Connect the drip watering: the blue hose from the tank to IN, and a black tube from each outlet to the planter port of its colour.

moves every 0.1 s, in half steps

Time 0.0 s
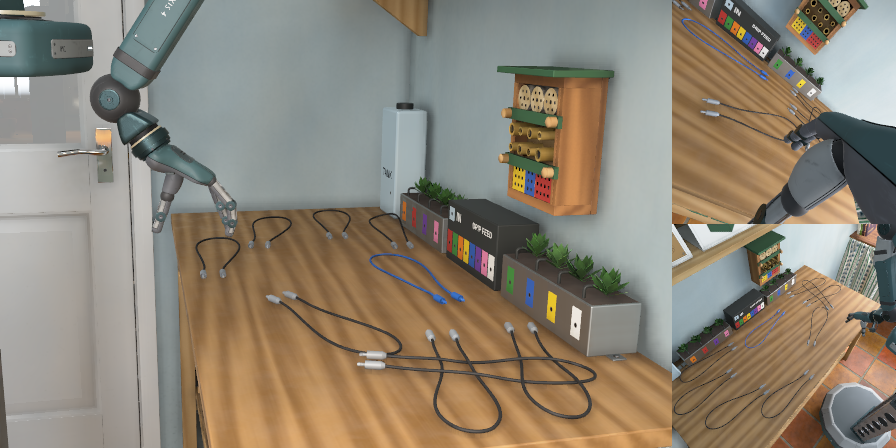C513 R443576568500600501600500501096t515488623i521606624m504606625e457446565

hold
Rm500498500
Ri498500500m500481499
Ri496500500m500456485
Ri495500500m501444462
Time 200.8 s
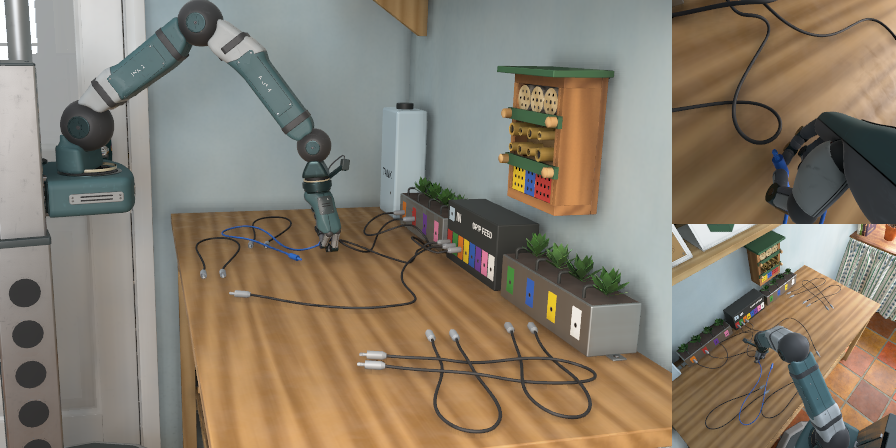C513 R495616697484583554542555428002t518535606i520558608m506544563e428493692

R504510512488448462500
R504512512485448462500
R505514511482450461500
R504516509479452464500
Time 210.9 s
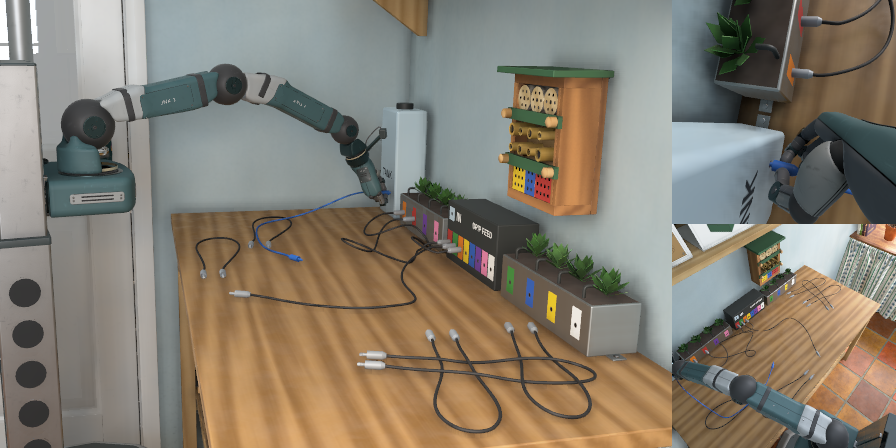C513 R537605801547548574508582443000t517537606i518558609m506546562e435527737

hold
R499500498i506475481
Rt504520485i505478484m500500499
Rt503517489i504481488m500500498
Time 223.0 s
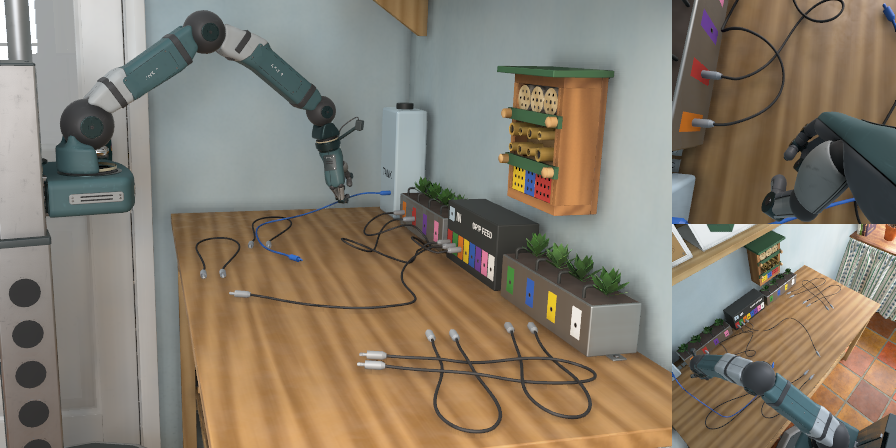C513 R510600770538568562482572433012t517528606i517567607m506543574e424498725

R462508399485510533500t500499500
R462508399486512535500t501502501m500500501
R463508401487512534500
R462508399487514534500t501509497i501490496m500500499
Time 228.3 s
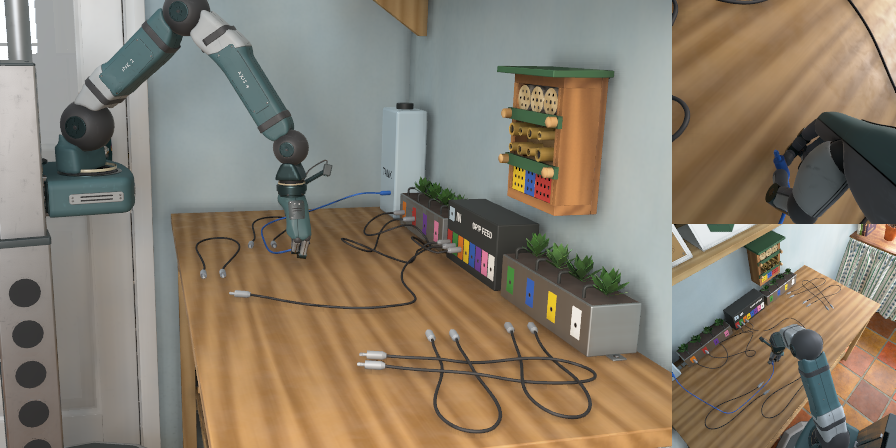C513 R481616682491581558522558422002t518534606i518558608m507545563e422488684

R505508497486450463500
R505510497482452464500
R505512497480452465500
R503514498476452466500
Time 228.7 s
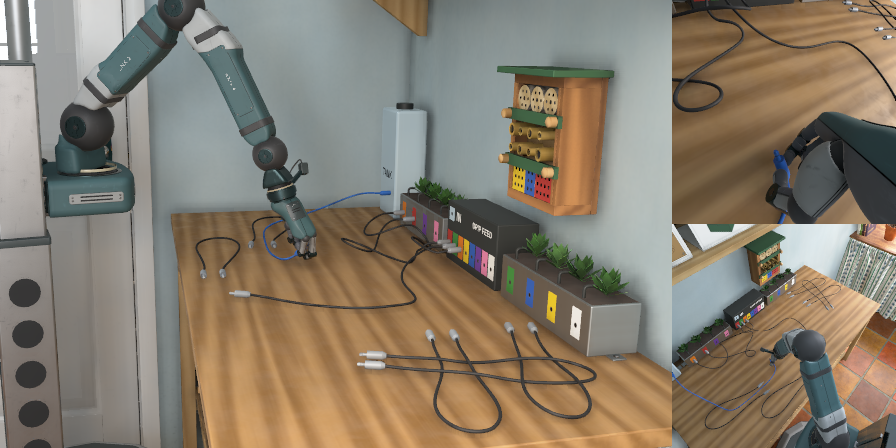C513 R482618681494589544561538431002t518534606i518558608m507545563e420486684

R503516498474454467500
R503516500473458470500
R503516500473464473500t500509496i502491495
R501516502478472479500t500510496i502490495
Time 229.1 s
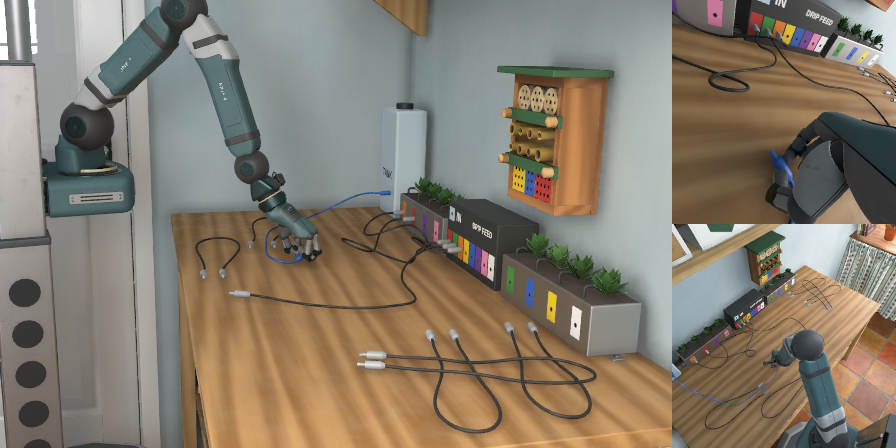C513 R483621680502596528584513447002t518535606i518557608m507545563e421487684

R501512502484480484500i502490494
R500506503490488490500t500507497i501493496
hold
Rt500509496i502492495
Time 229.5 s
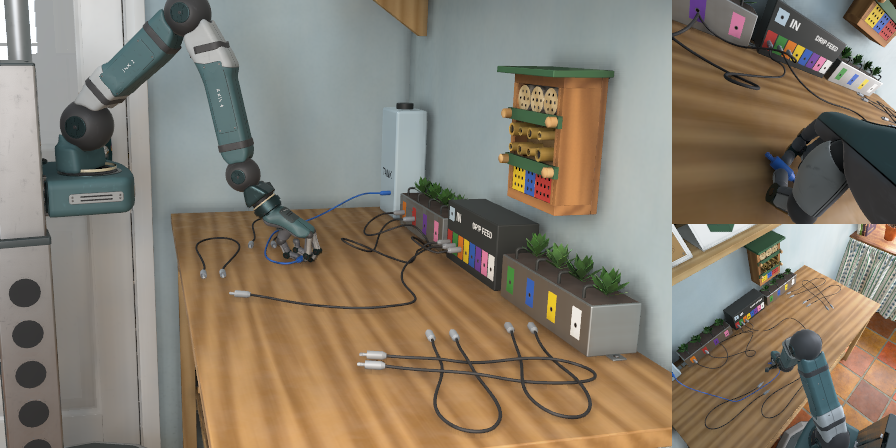C513 R483623680509598518590499457001t518535606i519557607m507545563e423489684

Rt500510496i502490495
R501504502503502500500t500508496i502492495
R501504502509512496500t500506498i501493497
R501506502518524487500t500505498i501494497
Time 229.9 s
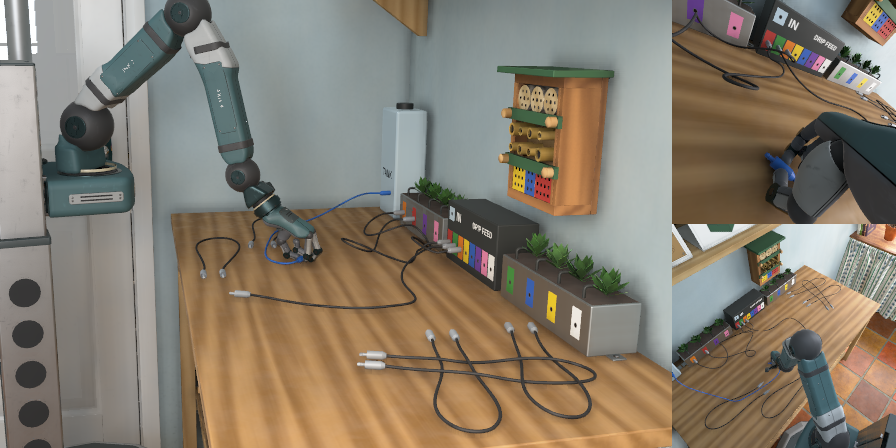C513 R483623680511597519589499455001t518535605i519556607m507545563e423489684

R498506501526534479500t499504499i500495498
R498506501533540474500t499503499i500496498
R498506501537542466500
R498506501538540460500t500503499i501497498
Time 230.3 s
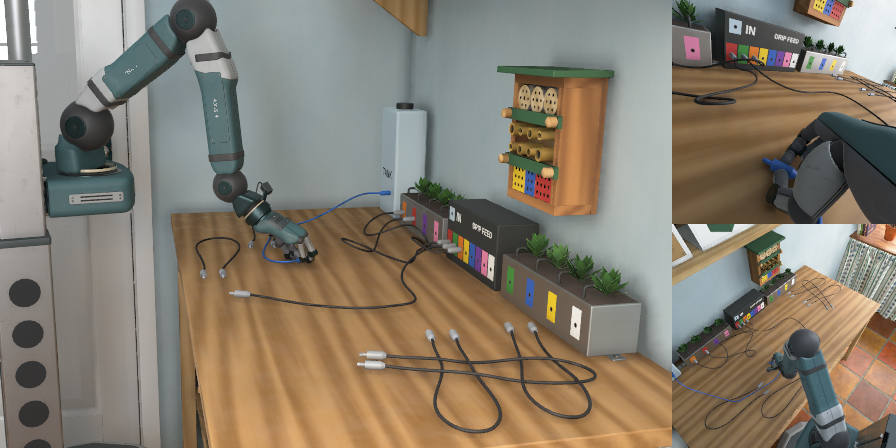C513 R484623680535588533574495433002t518534606i518557608m507545563e427493683

R498506501536534457500t500502500m500500501
R500506500532528459500
R500506500527520466500m500499502
R500504500520514473500
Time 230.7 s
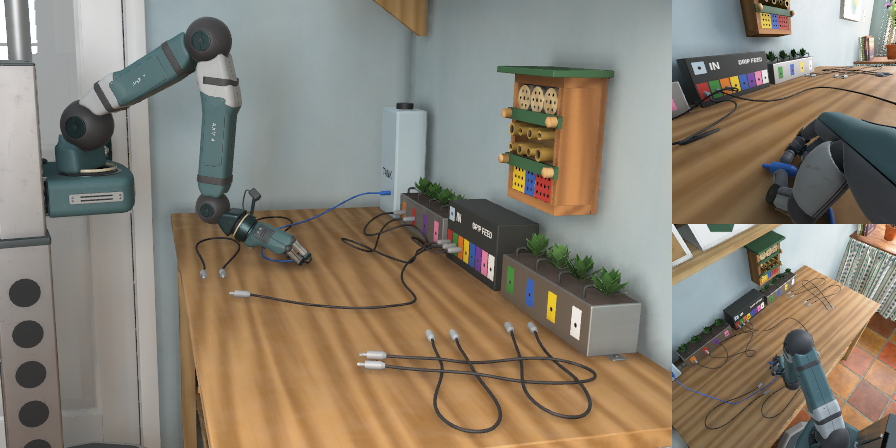C513 R485622681564565540557494418002t518534606i519557608m507545564e434504681

R500504500513508483500t500503499i500497499
Rm500500501
hold
Rm500500502
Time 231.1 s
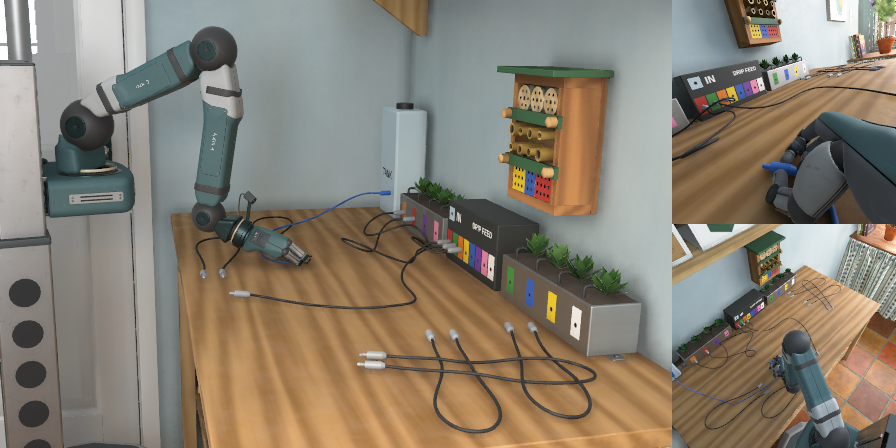C513 R485622681570558541554494416002t518534606i519557608m507544564e437508681

hold
Rt500502499i500499499m500500503
Rt500499500i500502500m500499505
Rt500497500i500505500m500500504
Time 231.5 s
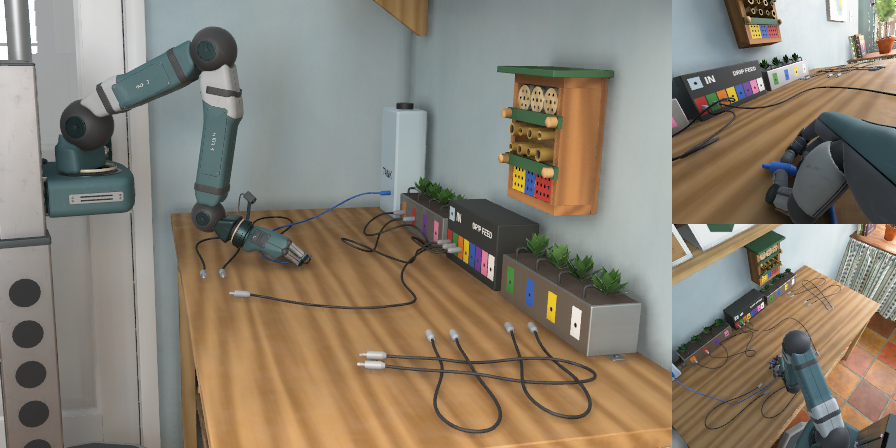C513 R485622681570558541554494416002t518534606i518558608m507544566e437508681

Ri499505500m500498506
Rt499497500m500498506
R502504499501500502500m499499506
R502502499497498507500m499501506
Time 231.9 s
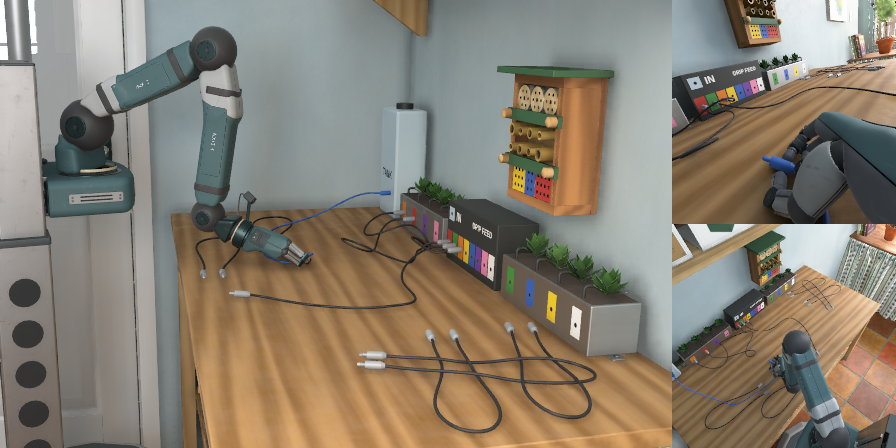C513 R485622681570559541554494416006t518531606i518564608m507541571e436507681

R500500500494496512500t499499501m499504507
R499500498492496513500
R497500500494496512500t499500500i500498499m500504505
R498500501496496508500t500501500
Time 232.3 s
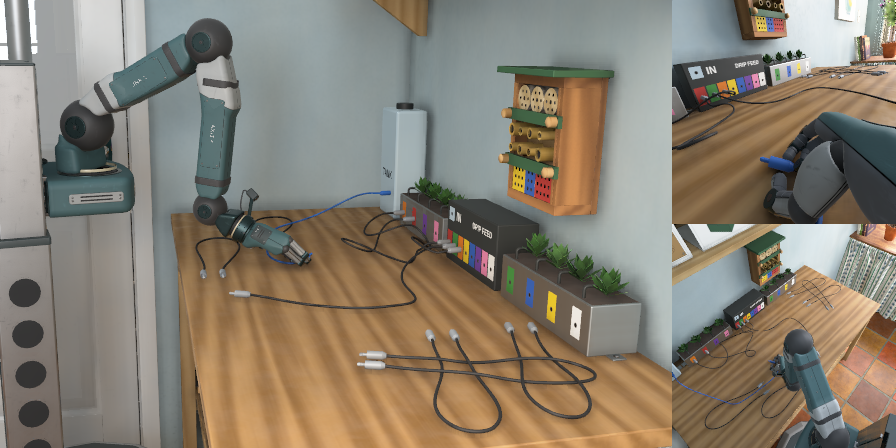C513 R484622680564566540557494418009t517530607i517565608m506544576e434503681

hold
R501502502501500502500i501497499
hold
Rm500501501
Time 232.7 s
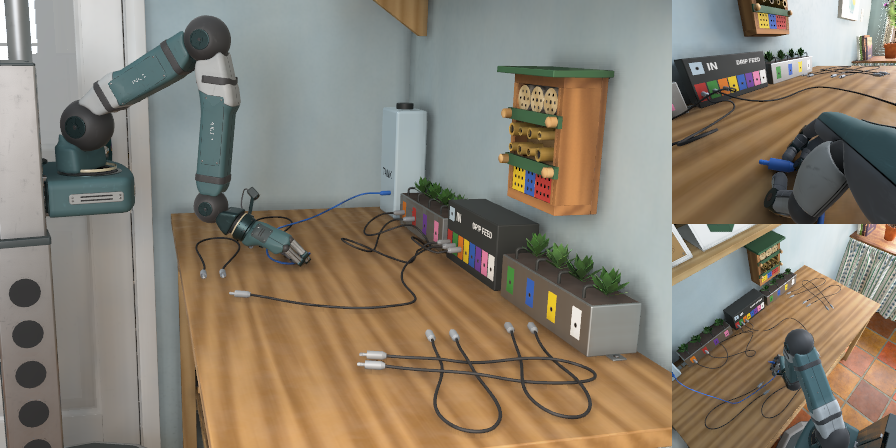C513 R484622680562568540558494419008t517531607i518563608m506545577e433502681

Rt501504500i500499500m500500499
Rt500504500i499500500m500499498
hold
Rt500502500m500499499
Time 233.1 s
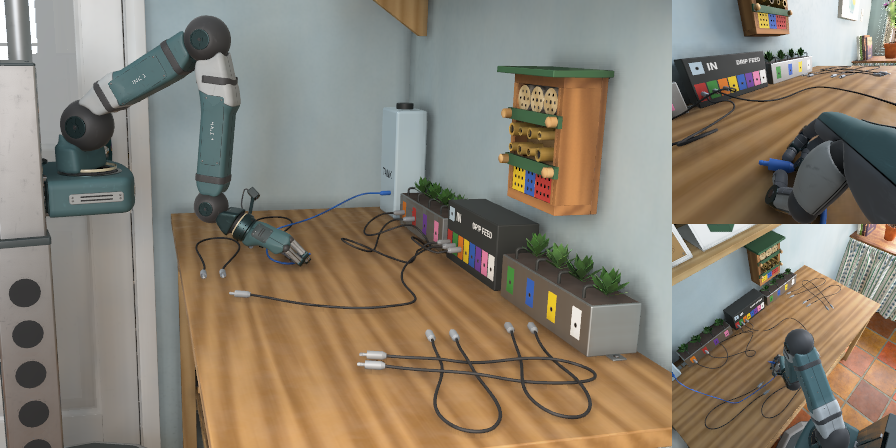C513 R484622680562568540558495419004t517535607i518563608m506544575e433502681

Rt500502500
hold
Rt500498499i500498499m500500499
Rt500499499i500497499m500500497
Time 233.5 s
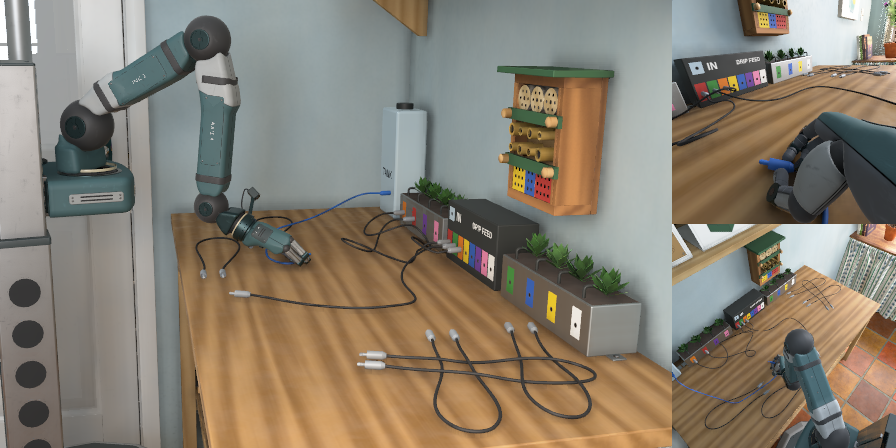C513 R484622680562568540558495419003t518536607i518563608m506544574e433502681

hold
Rt500501499i500497499m500500497
Rm500500497
Ri500499500m500500497
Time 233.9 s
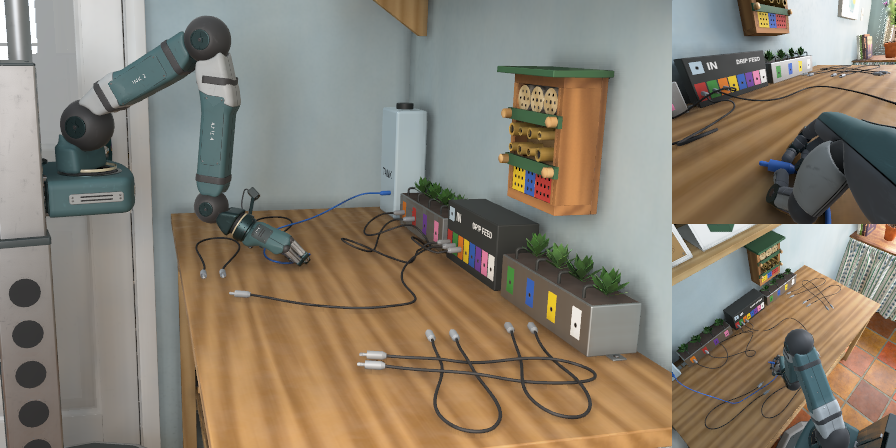C513 R484622680562568540558495419002t517535606i518560607m506544571e433502681

Rm500500497
hold
Ri500499500
hold
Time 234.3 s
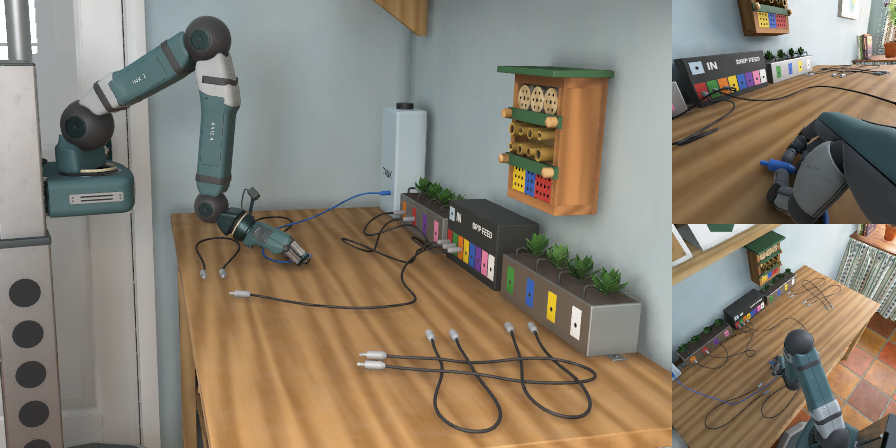C513 R484622680562568540558495419002t517535605i518560607m506544568e433502681

hold
Rt501504498i501496498m500500501
Rt501510496i502491496m500500499
Rt502515492i503486492m500500498
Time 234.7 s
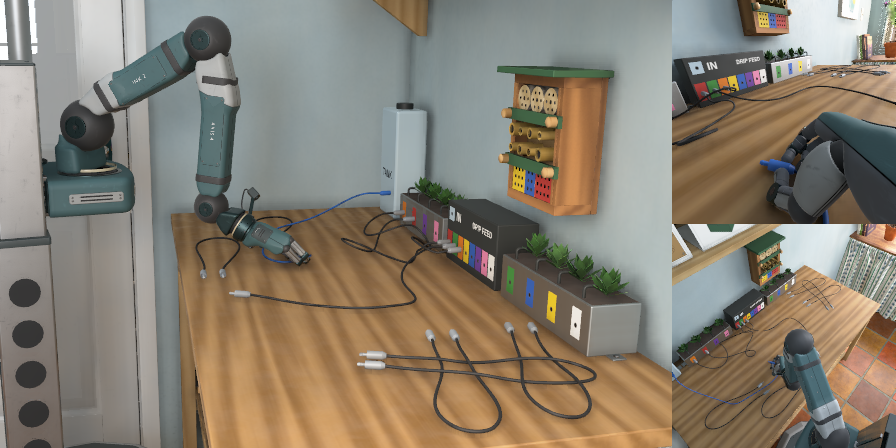C513 R484622680562568540558495419000t518536605i519559607m506544568e433502681

Rt502515492i503486492m500500497
Rt501514493i502487493m500500497
R502496499t501511494i502489494m500500497
R503476500m500501498
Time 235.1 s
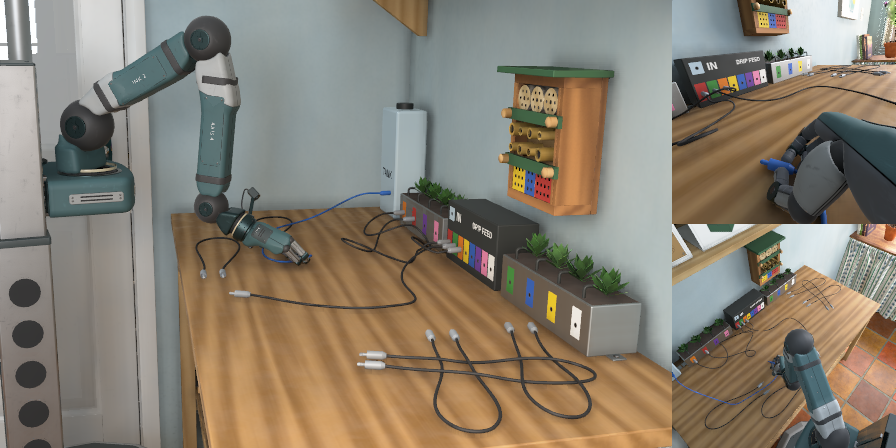C513 R484622680562568540558495419000t518537606i518559607m507544564e433502681

R507452500
R523432501504500502500
R541422502509502506500
R554416503511504509500
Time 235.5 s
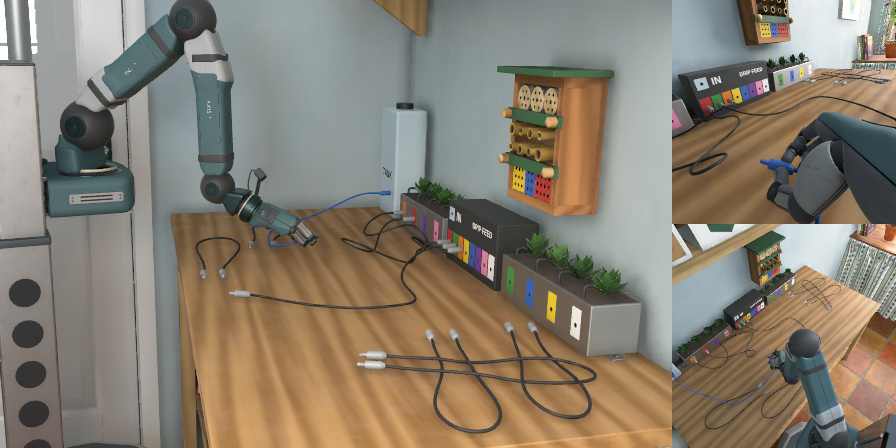C513 R487611680561568541558497418000t518537606i518559607m506545563e424490684

R560414504513504508500
R570422504515506511500m500500499
R582436505520508515500t502514492i503486492
R594460504523512518500t502516490i504484490
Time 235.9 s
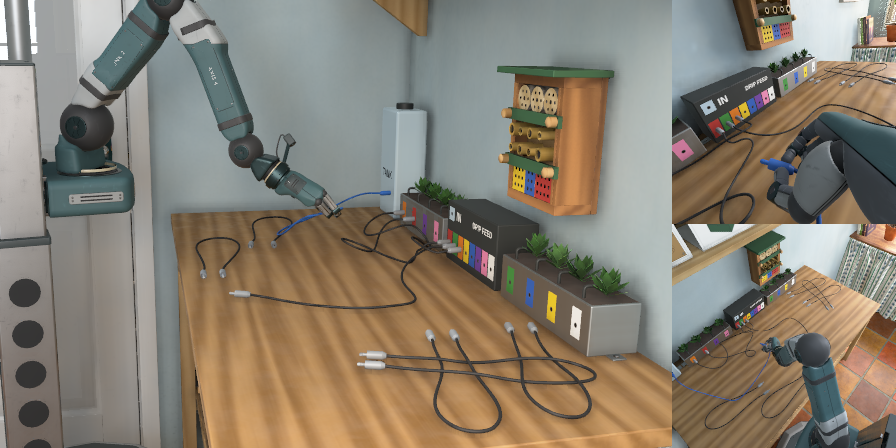C513 R501595681558567546554510417000t518537606i518559607m506545563e413480687

R601480504527516520500t502519488i504482488
R606494503527518525500t503521485i505480486
R607500505527520525500t503523483i505478484
R604504504525522524500t503524482i505477483
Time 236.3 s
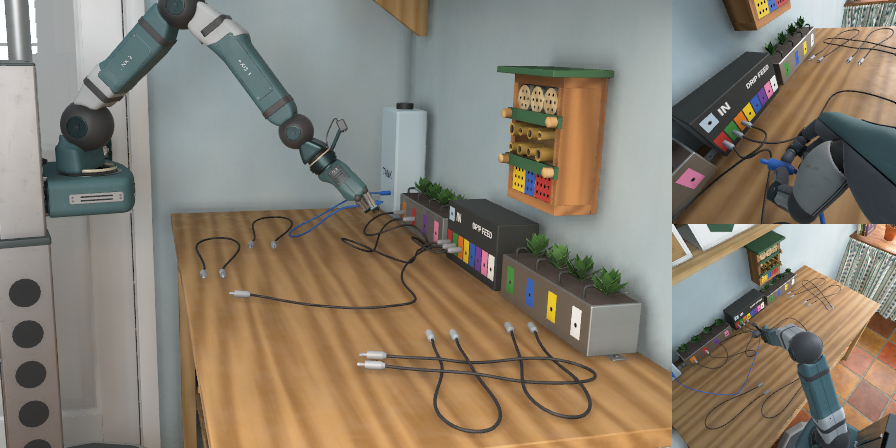C513 R525591683553566553539537415000t518537606i518559607m507545562e420486688

R601504504524522522500t503525482
R594506504520520520500
R583510507514514517500
R572514507507508510500i505476482
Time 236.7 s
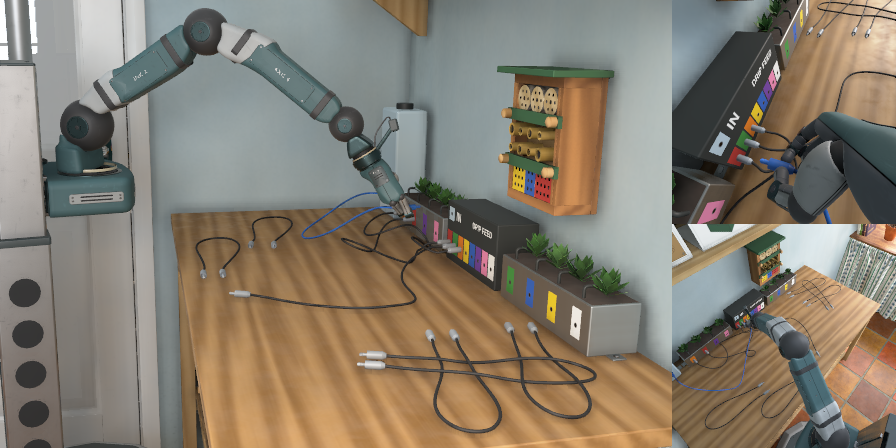C513 R544593685550567555520553418000t518538606i519560608m507545562e433500688

R562518507503504505500
R550520508
R540518508
R523510505500498497500
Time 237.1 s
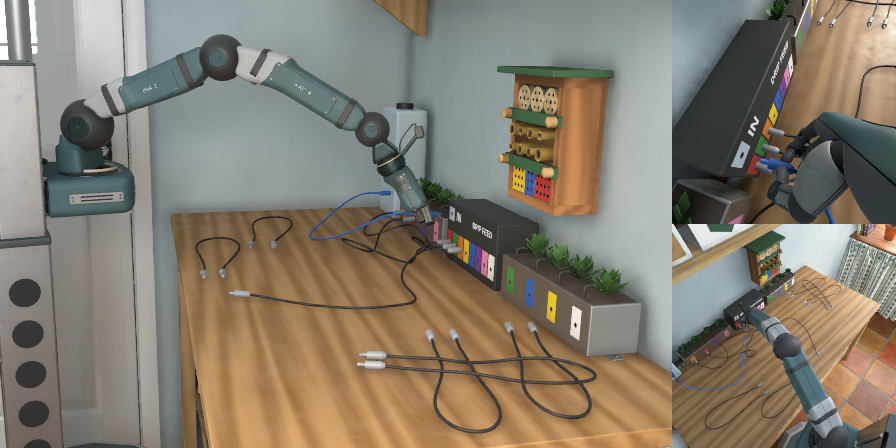C513 R554596686549567556517555418000t518538606i518560608m507545562e440513689

Rt503521484i505478484m500501500
Rt502518488i504481488m500501498
R500498500500500500500t501514491i503485491
Rt501511493i502488493m500500499
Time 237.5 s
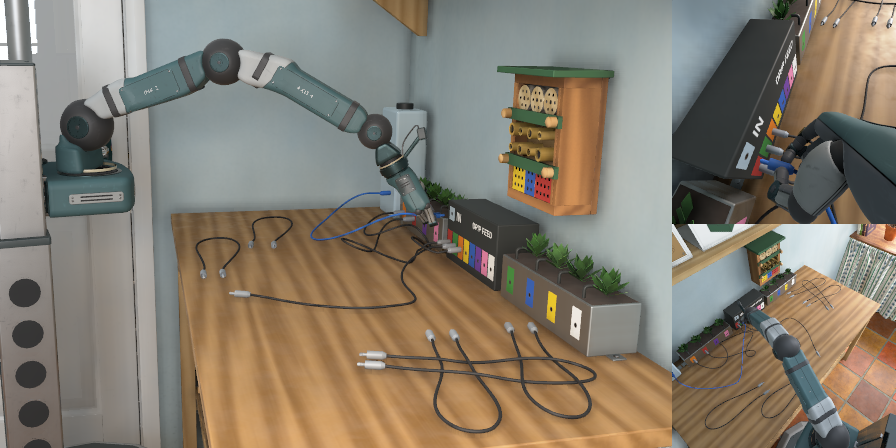C513 R556597687549567556518555418000t518538606i518559608m507546561e441514689

Rm500500501
hold
R500500500
R510498503500496510500
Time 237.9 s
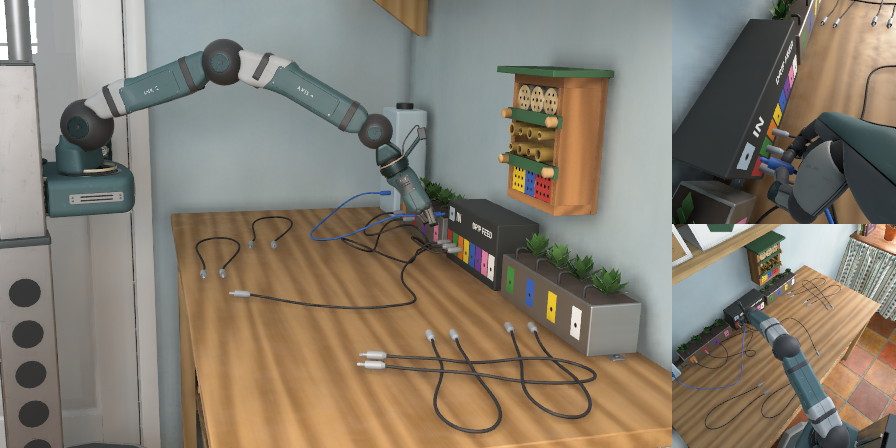C513 R556597687549567556518555418000t518537606i518559608m506546562e441514689

R519492506498492521500
R519494506498492518500
R513498505500496510500t502513492i503486491m500499501
R511498505t502514491i503485490
